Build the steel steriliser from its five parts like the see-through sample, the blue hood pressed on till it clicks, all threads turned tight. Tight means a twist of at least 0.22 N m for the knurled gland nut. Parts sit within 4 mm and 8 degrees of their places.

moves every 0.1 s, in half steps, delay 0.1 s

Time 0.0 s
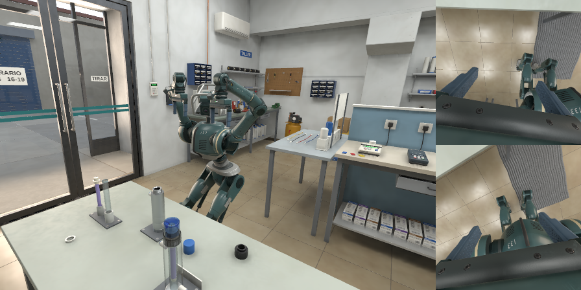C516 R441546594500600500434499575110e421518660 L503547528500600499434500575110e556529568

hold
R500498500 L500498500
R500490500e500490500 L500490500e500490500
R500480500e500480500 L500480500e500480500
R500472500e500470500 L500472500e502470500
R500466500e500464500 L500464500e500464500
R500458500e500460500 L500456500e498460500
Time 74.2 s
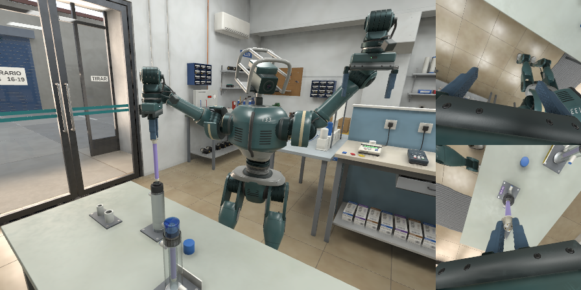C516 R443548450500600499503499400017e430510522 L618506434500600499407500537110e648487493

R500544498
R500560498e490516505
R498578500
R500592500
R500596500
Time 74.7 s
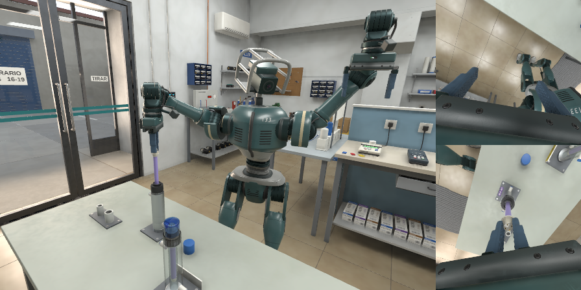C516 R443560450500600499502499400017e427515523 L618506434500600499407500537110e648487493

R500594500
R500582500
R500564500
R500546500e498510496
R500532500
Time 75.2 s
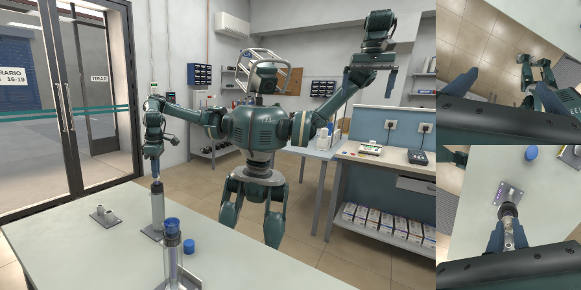C516 R443586450501600499502499400017e424524522 L618505435500600499407500537110e648487493

R500516500
hold
hold
R498502500500500500519
hold
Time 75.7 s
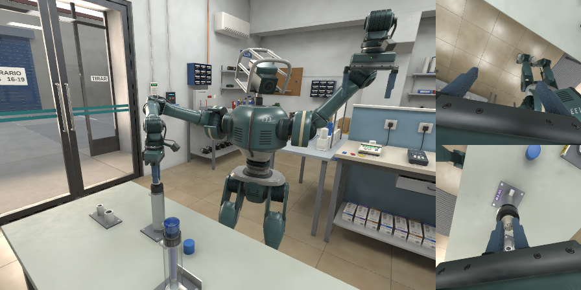C516 R443590450501600499502499400017e424525522 L618506435500600499407500537110e648487493

R500502500
hold
hold
hold
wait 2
R500482500
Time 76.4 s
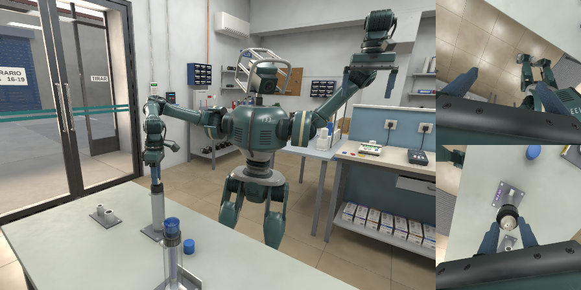C516 R443591450501600499502499400036e424525522 L618505435500600499407500537110e648487493

R500464500502500500524
R505444493502496500500
R519438484500492500500
R541470466500488500500
R563510448500486500500
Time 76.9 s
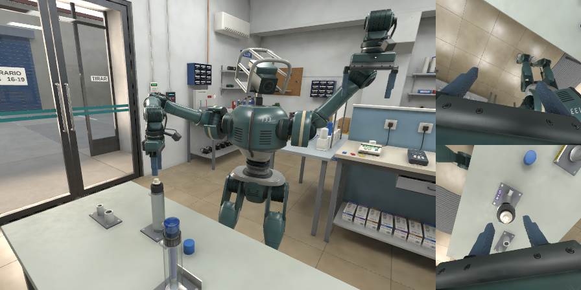C516 R446579447501600499506499400059e426521521 L618505435500600499407500537110e648487493

R565544444500486500500
R562562450500486500500e530512435
R552574457500486500500
R545580462500486500500
R543586464500486500500
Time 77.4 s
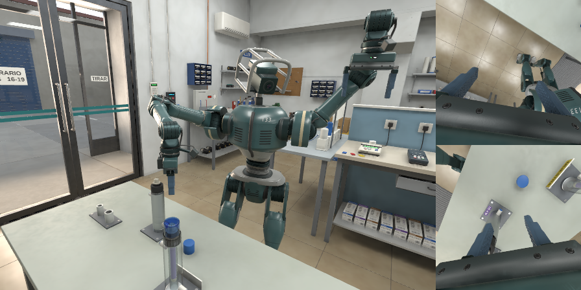C516 R462594434500600500520500402060e434523503 L618505435500600499407500537110e648487493

R543584464498486500500
R541584466498486500500
R541584466498486500500
R537582470500488500500
R530578475500490500500
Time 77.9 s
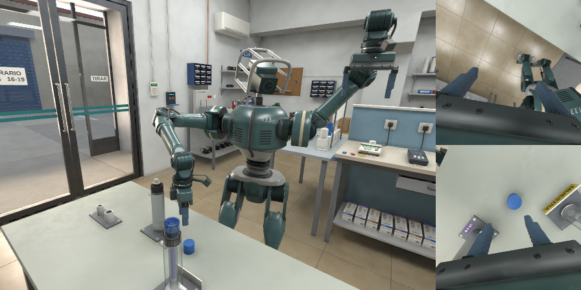C516 R474617424500600500533500406060e442536489 L618505435500600499407500537110e648487493

R517562484
R507544493
R502522498498500500500
hold
hold
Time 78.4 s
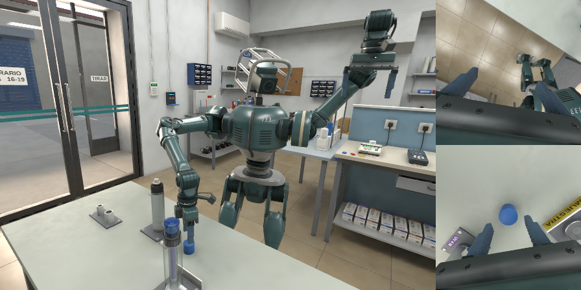C516 R477630421500600500536500407060e447545483 L618505435500600499407500537110e648487493

R500514500
R502530500
R502542502
R500548500
R500542500
